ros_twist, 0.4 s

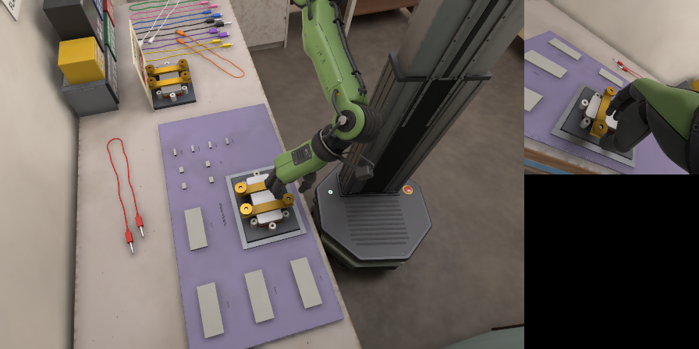R 273 -456 98, 0 -1 -100, 13 -99 1, 36, tips 14 21 125, 23 72 126, 6 73 125, -10 40 66. Base. Camera 602 -534 728, -51 2 -86, 3 100 1

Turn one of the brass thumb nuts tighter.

twist: {linear: {x: 0.002, y: -0.002, z: -0.005}, angular: {x: 0.02, y: 0.01, z: 0.66}}
gripper: {position: 0.036}
thumb: {thumb_x: 0.000, thumb_y: 0.000, thumb_z: 0.000}
index: {index_x: 0.000, index_y: 0.000, index_z: 0.000}
middle: {middle_x: 0.000, middle_y: 0.000, middle_z: 0.000}
ring: {ring_x: 0.000, ring_y: 0.000, ring_z: 0.000}
cmd_vel: {linear: {x: 0.000, y: 0.000}, angular: {z: 0.000}}
